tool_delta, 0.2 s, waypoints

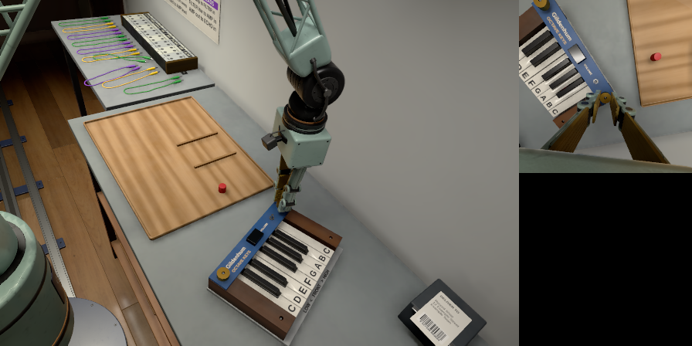R 145 641 590, 0 100 0, -28 0 96, 25. Base. Camera 732, 9 69 72, 99 -13 0

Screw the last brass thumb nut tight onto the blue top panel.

R500500499500500541491 B500500500
